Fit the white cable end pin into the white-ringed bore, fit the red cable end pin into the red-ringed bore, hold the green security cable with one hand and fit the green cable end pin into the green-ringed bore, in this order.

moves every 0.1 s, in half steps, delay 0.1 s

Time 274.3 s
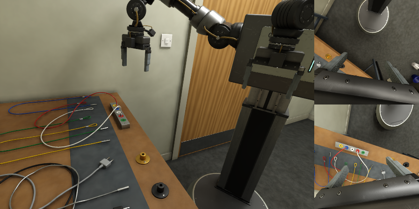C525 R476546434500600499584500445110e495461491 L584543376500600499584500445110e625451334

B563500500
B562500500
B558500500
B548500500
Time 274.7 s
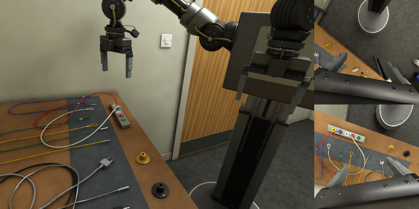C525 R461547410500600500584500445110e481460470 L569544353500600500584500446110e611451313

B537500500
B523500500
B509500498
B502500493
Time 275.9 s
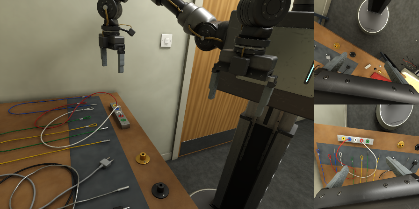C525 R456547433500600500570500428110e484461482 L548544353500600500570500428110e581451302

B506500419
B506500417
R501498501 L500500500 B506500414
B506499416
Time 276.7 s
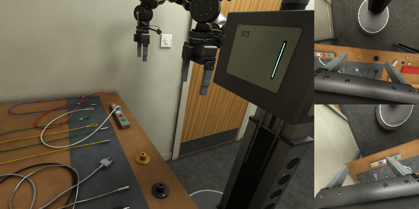C525 R483547497500600500530500405110e530461528 L528544384500600500530500405110e535451324

B505500433
R499500499 B504500441
B504500449
B503500458
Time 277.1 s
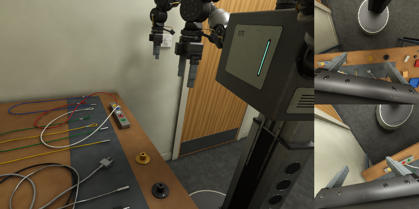C525 R501547518500600500512500401110e554461540 L525544398500600500512500401110e520451338

R499498496 L500500497 B502500468
L500500497 B502500478
B501500490
R497500497 L499500496
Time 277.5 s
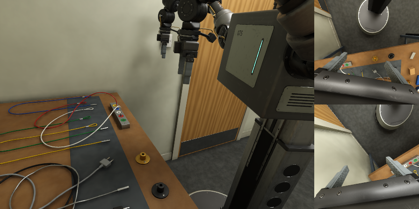C525 R511547526500600500503500400110e567461544 L525544405500600500503500400110e513451347

hold
hold
hold
hold
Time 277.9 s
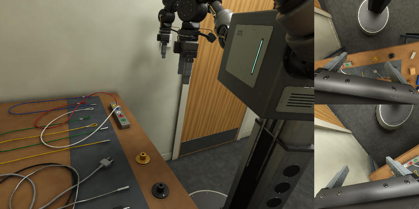C525 R510547526500600500503500400110e567461544 L524544404500600500503500400110e513451347

hold
R500500500
R501506504499502501500
R503514511499504504500
R504526518496508507500
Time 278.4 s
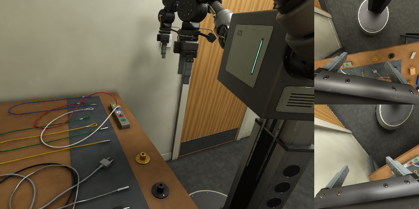C525 R510547526500600500503500400110e567461544 L524544404500600500503500400110e513451347

R506536523494510509500
R506550523493512510500
R504564521492512511500
R500578511492514511500
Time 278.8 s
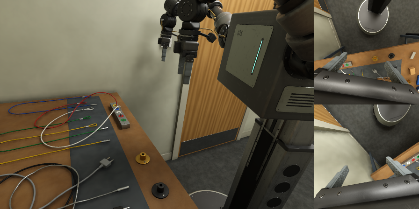C525 R511553530494600496497496400110e572470550 L525544405500600500503500400110e513451347

R494590500490512513500e521606532
R486600483490510513500e507622527
R474608463487504513500e497640523
R463608444489500511500
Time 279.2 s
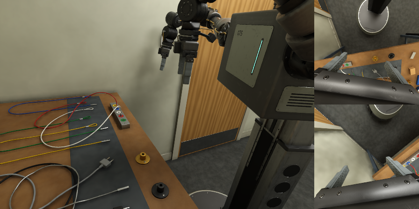C525 R510570531486599490489489401110e577490556 L525544405500600500503500400110e513451347

R450606420489496511500e459638499
R439600397492492511500e436636485
R427586377494486514500e421624472
R423570362499480516500e404614458
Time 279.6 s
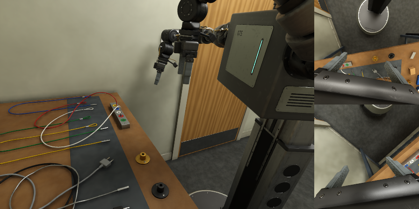C525 R502591517479596482492480402110e569517556 L525544405500600500503500400110e513451347

R421552355500476517500e395594447
R420534351502472518500e387572438
R423518351506472520500e384552433
R430504355509472523500e386538427
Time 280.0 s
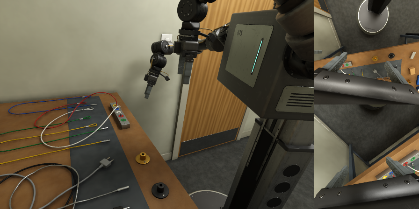C525 R487602490472593478510479403110e549537546 L524544405500600500503500400110e513451347

R438492366511472523500e394524426
R446486379510472521500e403508427
R453480397511476520500e416498434
R463478413510480518500e430494440
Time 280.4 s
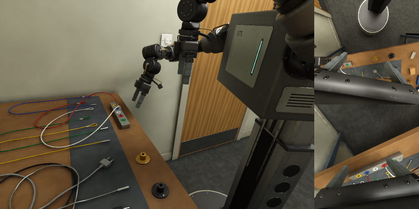C525 R474602463463590477530489405110e528542532 L524544404500600500503500400110e513451347

R471480429509482517500e446492449
R481484448507486513500e460490463
R487488468506492508500
hold
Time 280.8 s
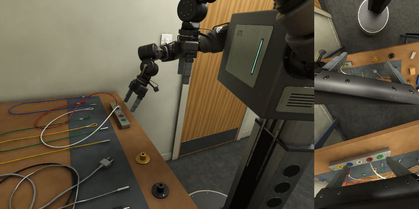C525 R468598449456587478543498410110e517540522 L524544404500600500503500400110e513451347

R499498496
hold
hold
hold
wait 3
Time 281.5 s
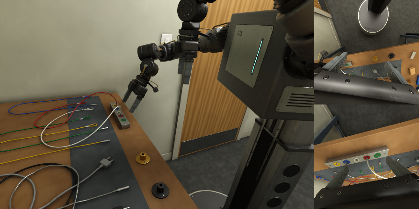C525 R468598447455587478544500410110e515540520 L524544405500600500503500400110e513451347

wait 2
R497502497500498500477
R493508496500498500460e497494500
R489514494500500500460
R486518494499500501460
R486522492499500501460
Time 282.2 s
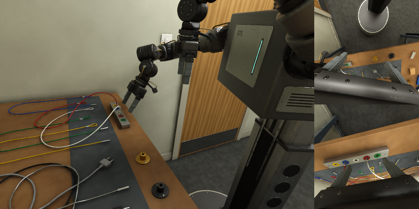C525 R466599446455587478544500410084e515539520 L524544404500600500503500400110e513451347

R484522493500500500462
R484522493
R483522492
R483522492
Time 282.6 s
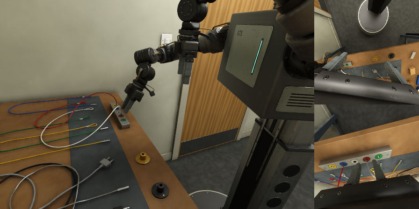C525 R463603445455587478544500410032e515542518 L524544405500600500503500400110e513451347

R482520490
R484516493
R489512494
R494506497
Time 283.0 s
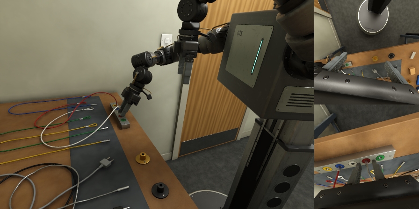C525 R460607443455587478544500410032e514545516 L524544404500600500503500400110e513451347

hold
hold
R500500500499500501468
hold
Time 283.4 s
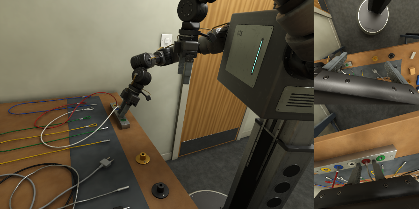C525 R459608443455587478544500410032e514545515 L524544404500600500503500400110e513451347

hold
hold
hold
hold
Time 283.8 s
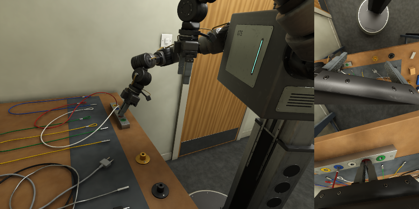C525 R459608443455586477544499410007e515546516 L524544405500600500503500400110e513451347

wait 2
R500488500
R500478500
R500466500
R500464500
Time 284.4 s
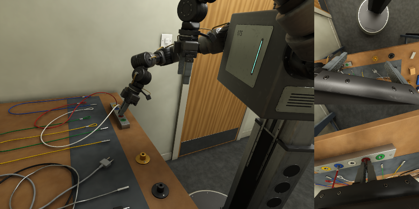C525 R459606443455586477544499410007e514545516 L524544405500600500503500400110e513451347

R496468510
R490478518
R483492537
R478502545
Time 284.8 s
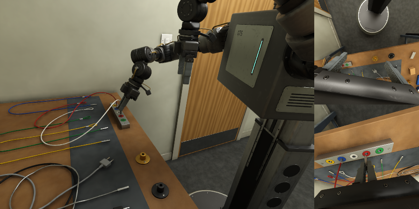C525 R459601444455586477544500410007e513541517 L524544404500600500503500400110e513451347

R482510541
R487512527
R494514511
R497512503
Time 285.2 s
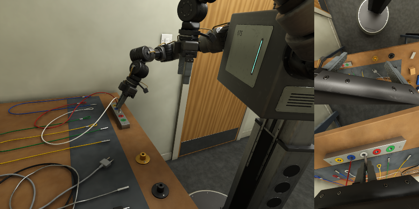C525 R455602452455586477544499410007e516541521 L524544405500600500503500400110e513451347

R500510500
R500506500
hold
R500504500
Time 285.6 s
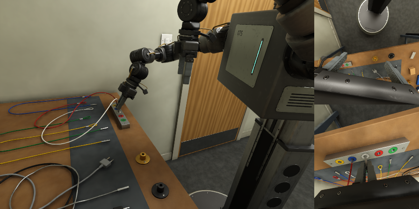C525 R455603452455586477544500410007e517542521 L525544404500600500503500400110e513451347

hold
hold
hold
R501504499
R500510500
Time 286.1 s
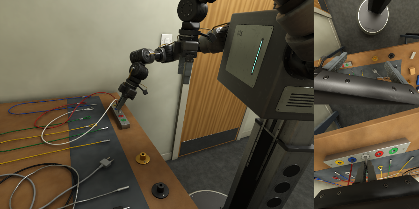C525 R455604452455586477544500410007e517542521 L524544404500600500503500400110e513451347

R500516500
R500518500
R501518499
R500514500
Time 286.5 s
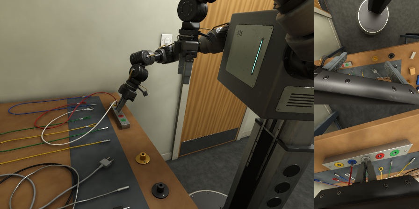C525 R455607452455586477544500410007e518543521 L524544404500600500503500400110e513451347

R500508500
hold
hold
R500504500501500499525
